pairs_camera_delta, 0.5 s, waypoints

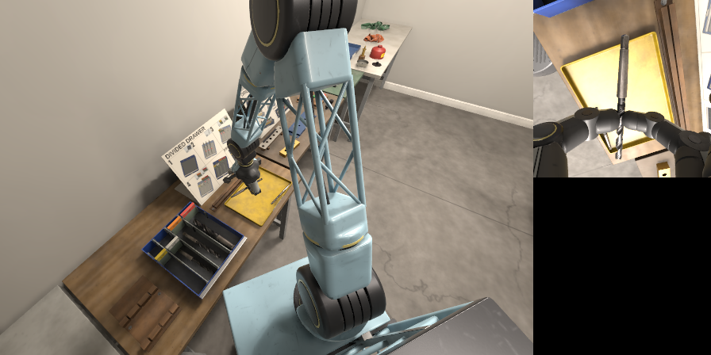R -77 38 971, 0 54 84, -58 -69 44, 1, tips 0 -15 158, 30 111 167, 0 10 160, -30 112 167. Camera 942, 0 -63 -78

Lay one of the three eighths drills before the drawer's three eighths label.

position x=-59 y=+59 z=-47 rotation rx=+3.3 ry=+13.4 rz=+8.2 grip=-1 thumb thumb_x=+0 thumb_y=+10 thumb_z=-5 index index_x=+0 index_y=-4 index_z=+4 middle middle_x=+0 middle_y=-15 middle_z=-9 ring ring_x=+0 ring_y=-3 ring_z=+1
